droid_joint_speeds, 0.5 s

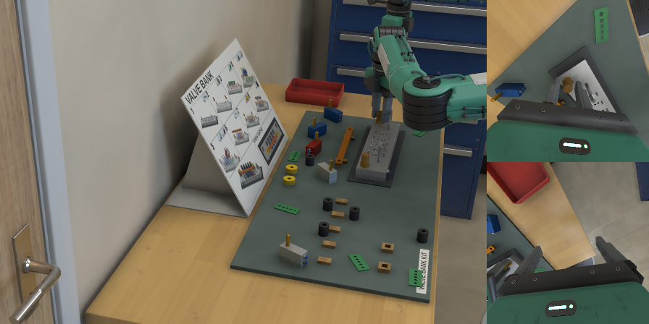R joints 91 15 -85 68 -91 95 -127, 704 -51 151, 0 0 -100, 0 -100 0, 110. L joints 78 38 -79 95 81 -94 118, 617 192 64, -1 1 -100, -89 46 1, 30. Torso joints 580. Base. Camera -92 1880 837, 50 -74 -46, -82 -57 2

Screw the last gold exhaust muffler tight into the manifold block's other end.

[0.00, 0.00, 0.00, 0.00, 0.00, 0.00, 0.00, 0.00, 0.05, 0.01, -0.06, 0.00, 0.03, 0.03, -0.36, 1.00, -0.003, 0.000, 0.000, 0.000]
